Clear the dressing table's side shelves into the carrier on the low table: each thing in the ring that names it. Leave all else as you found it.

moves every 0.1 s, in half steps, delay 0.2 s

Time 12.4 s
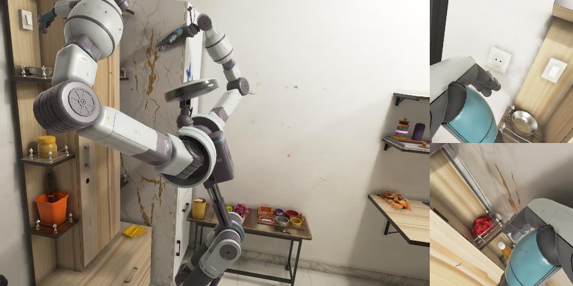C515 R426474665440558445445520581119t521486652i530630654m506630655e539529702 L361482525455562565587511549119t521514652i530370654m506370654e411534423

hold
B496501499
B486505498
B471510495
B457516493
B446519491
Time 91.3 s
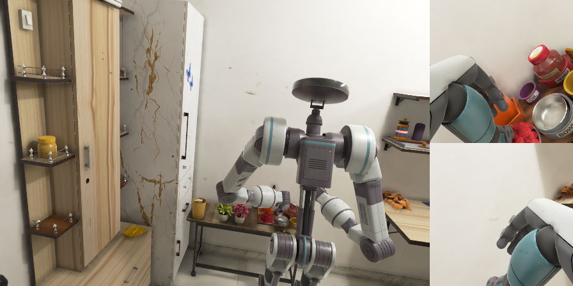C515 R688689697480560578590480539050t521523653i530593654m506593654e714692539 L635739719492592538477535409025t522465653i530420654m506419654e527679631

R512462446470502513500 L453442480499474472500
R510474458476502511500 L453446478499474472500e457498464
R507478470482502507500 L453444480499476472500
R503488482488502504500 L453444480499476472500
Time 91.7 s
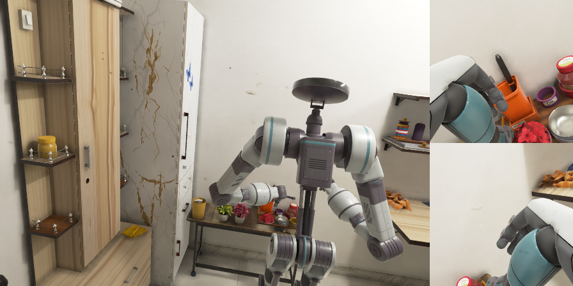C515 R690683686475570567592495540050t521523653i530593654m506593654e719690540 L627728715502593536497536407025t522465653i530420654m506419654e518679623

L451444480499474472500
L453444480499474472500e467496461
L453444480499474472500e467494463
L453442480499476472500e469492463
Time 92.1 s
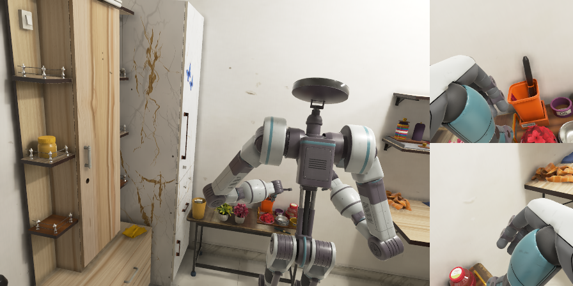C515 R691681683473574562592501539050t521523653i530593654m506593654e719690541 L618717711515592537521534408025t522465653i530420654m506419654e510678615

L453444478497474472500e471496461
L453442480499474472500e473494463
L453444480499474472500
L453444478499476472500
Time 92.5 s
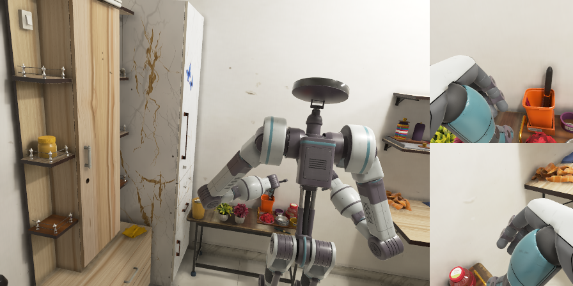C515 R691681683473574562592501539050t521523653i530593654m506593654e720690541 L609705707527588539542526413025t522465653i530420654m506419654e504676608

L453446478499476474500
L455446478499476474500e481496467
L457446480499476474500e483496469
L461450481499478476500e485496471
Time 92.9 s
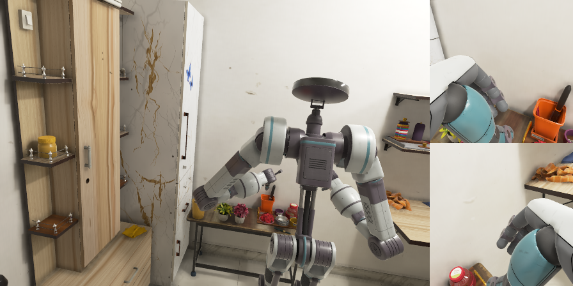C515 R691681683473574562592501539050t521523653i530593654m506593654e720690541 L601693703536582544560515422025t522465653i530420654m506419654e499675599

L465458485499480478500e491498474
L473470487497484484500e493500480
L482478491498488488500
L490484496500494494500
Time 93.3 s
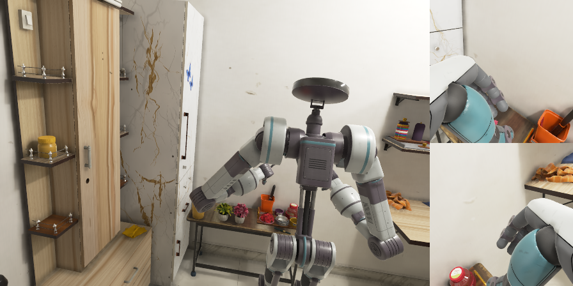C515 R691681683473574562592501539050t521523653i530593654m506593654e720690541 L593684700543576549573503431025t522465653i530420654m506419654e496675594

hold
hold
hold
B500500502
